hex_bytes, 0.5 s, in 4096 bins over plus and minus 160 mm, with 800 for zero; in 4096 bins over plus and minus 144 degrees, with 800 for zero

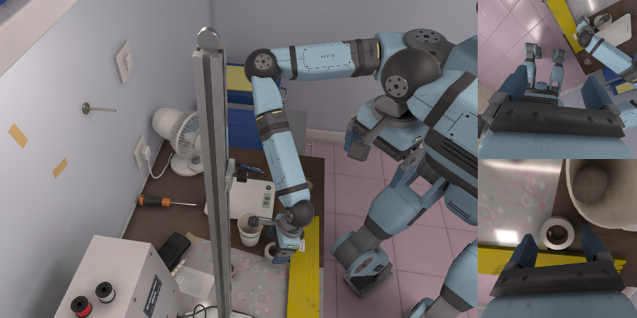R 114 970 551, -26 96 -3, -10 0 99, 76. L 242 478 445, 0 100 0, -59 0 81, 94. Camera 1012, 0 73 68, 100 0 0

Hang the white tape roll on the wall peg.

7C48028D1800800800310800800800800800800000
